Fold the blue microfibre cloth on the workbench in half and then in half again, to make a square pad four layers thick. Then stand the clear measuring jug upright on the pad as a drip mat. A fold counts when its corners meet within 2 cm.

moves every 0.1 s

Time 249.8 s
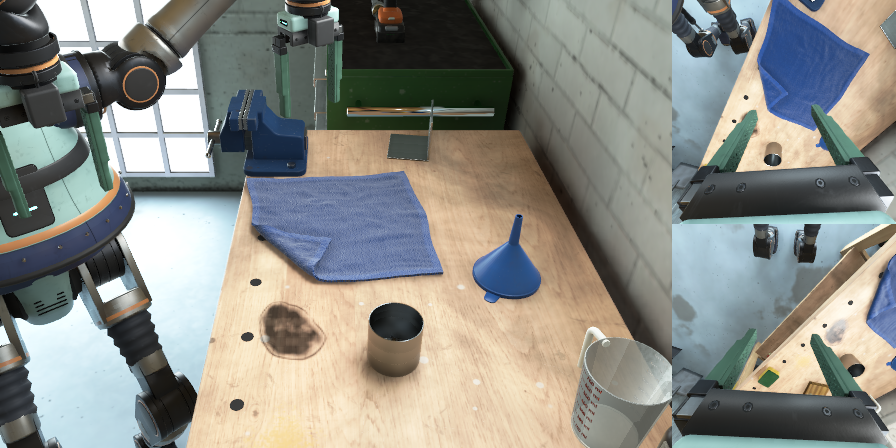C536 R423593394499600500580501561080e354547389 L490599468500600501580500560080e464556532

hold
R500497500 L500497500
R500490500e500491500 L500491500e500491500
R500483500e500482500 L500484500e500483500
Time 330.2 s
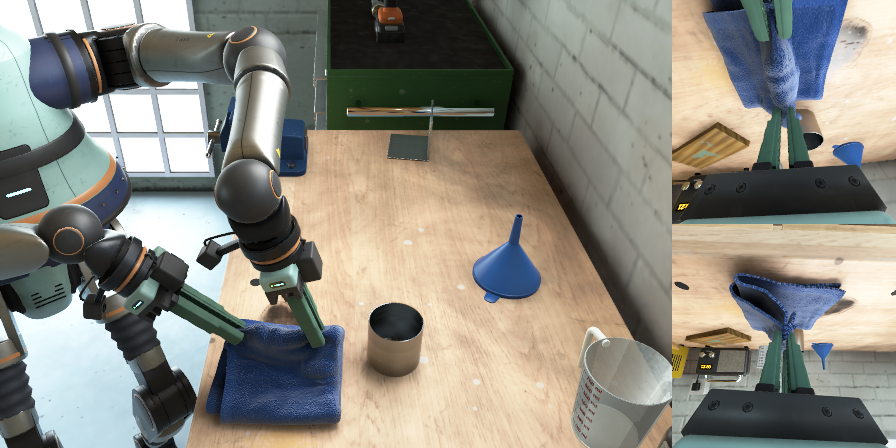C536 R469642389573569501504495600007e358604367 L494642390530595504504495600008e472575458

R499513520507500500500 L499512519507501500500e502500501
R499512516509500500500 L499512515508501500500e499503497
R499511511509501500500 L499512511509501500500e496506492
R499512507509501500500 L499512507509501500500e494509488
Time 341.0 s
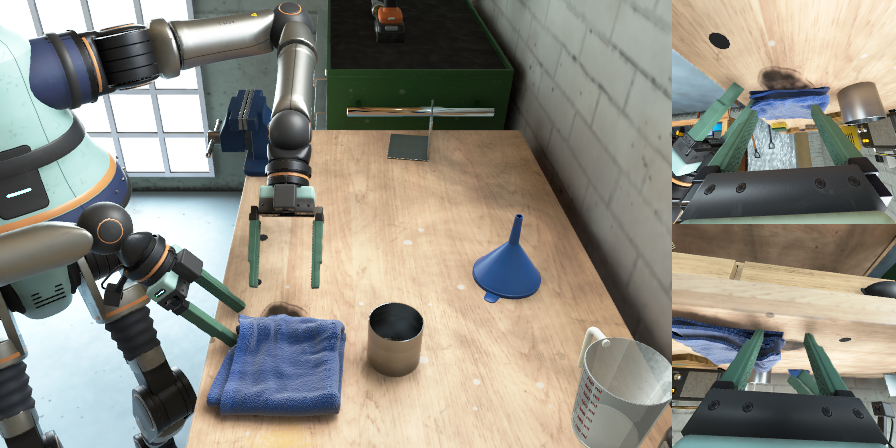C536 R465659410565576502496500600060e364610373 L481646418497567426600499496079e479588531

R503488500501496489500
R504488500501497489500
R504489499501498490500
R502493500500498494500
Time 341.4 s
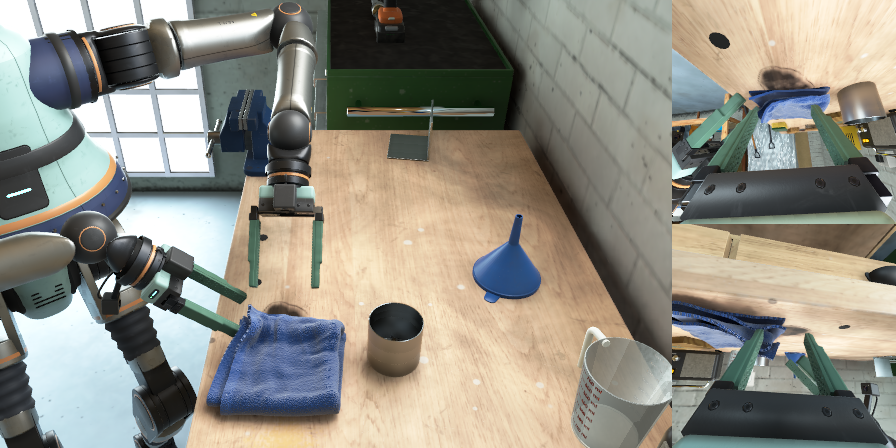C536 R466655410574566506492500600060e359613371 L480646418497567426600499496079e479588531

hold
hold
hold
R500500502
R500500506
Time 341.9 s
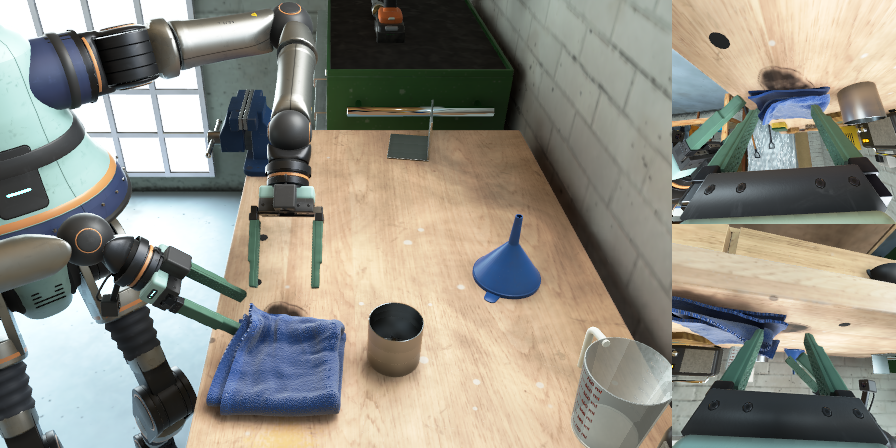C536 R466653410577564507490500600060e358613371 L480646418497567426600499496079e479588531

R500500509501499500500
R499500509501498500500
R499500508
R500500507
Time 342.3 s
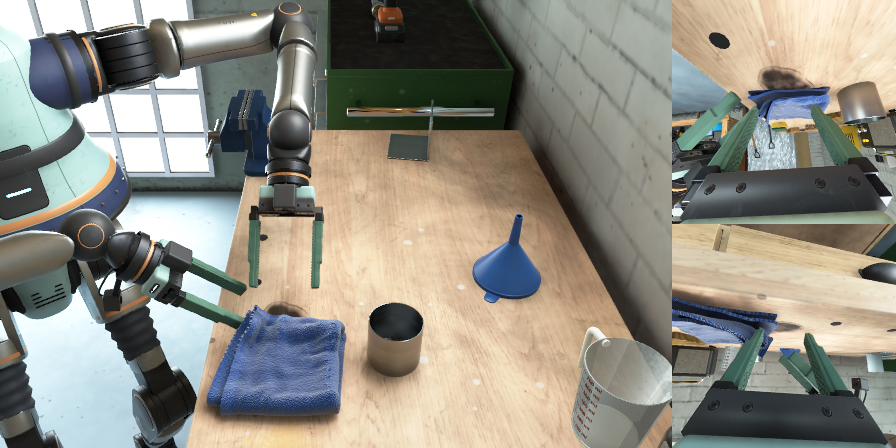C536 R466653413576564509489499599060e359613371 L480646418497567426600499496079e479588531

R500500504
hold
hold
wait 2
R501500502499499500500
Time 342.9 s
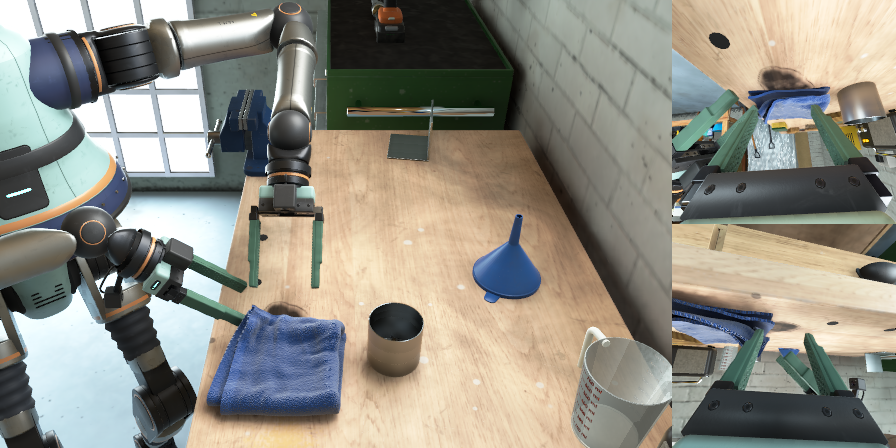C536 R466653415576564509489499599060e360613372 L480646418497567426600499496079e479588531

R501501505
R502501507500499499500
R502501507500500498500
R501501506500500498500
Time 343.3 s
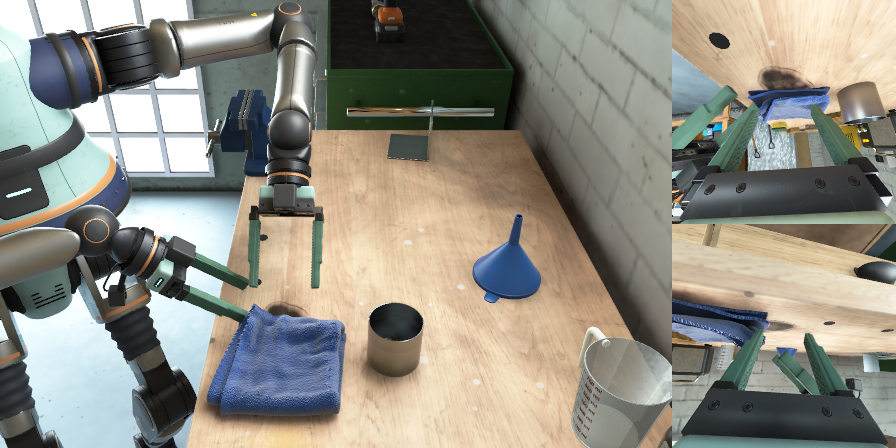C536 R467654417577563509488500599060e361614373 L480646418497567426600499496079e479588531

R501501506
hold
hold
hold
hold
